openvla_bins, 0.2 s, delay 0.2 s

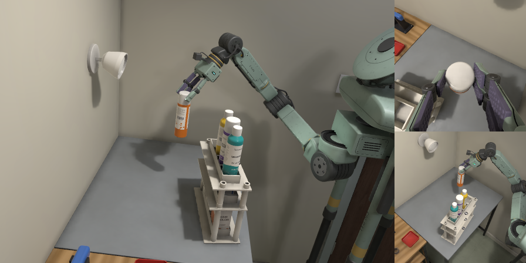R -40 -136 1280, -66 75 3, -45 -43 78, 45. Base. Camera 800, 11 -90 -43

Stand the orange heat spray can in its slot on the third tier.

155 123 103 129 111 120 89 128 128 128
